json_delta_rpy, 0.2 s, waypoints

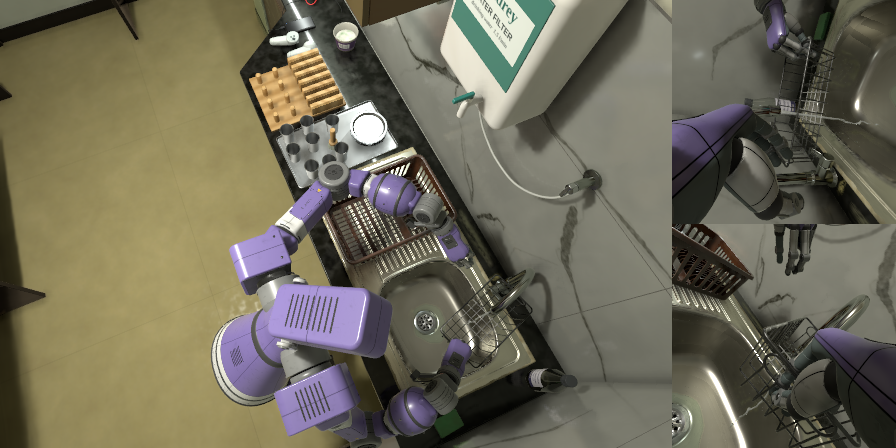R 483 -219 971, 32 9 -94, 76 57 32, 0, tips 19 48 122, 25 54 127, 5 40 120, -10 44 55. L 618 22 1076, 62 -13 -78, 16 99 -3, 40, tips 15 -20 124, 24 -74 126, 6 -74 125, -10 -40 66. Base. Camera 137 -168 2293, 12 33 -94, 92 -39 -2

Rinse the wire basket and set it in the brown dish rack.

{"right": {"position": {"x": 0.2, "y": -2.2, "z": 3.1}, "rotation": {"roll": -0.1, "pitch": -1.1, "yaw": 0.6}, "thumb": {"thumb_x": -0.4, "thumb_y": 25.8, "thumb_z": -14.5}, "index": {"index_x": -7.3, "index_y": -24.7, "index_z": -11.9}, "middle": {"middle_x": 0.0, "middle_y": -3.3, "middle_z": -2.4}, "ring": {"ring_x": 0.2, "ring_y": -1.1, "ring_z": 0.6}}, "left": {"position": {"x": -0.3, "y": -0.1, "z": 0.1}, "thumb": {"thumb_x": 0.0, "thumb_y": 0.5, "thumb_z": 0.7}, "middle": {"middle_x": 0.0, "middle_y": -0.1, "middle_z": 0.0}, "ring": {"ring_x": 0.0, "ring_y": -0.3, "ring_z": -0.1}}}
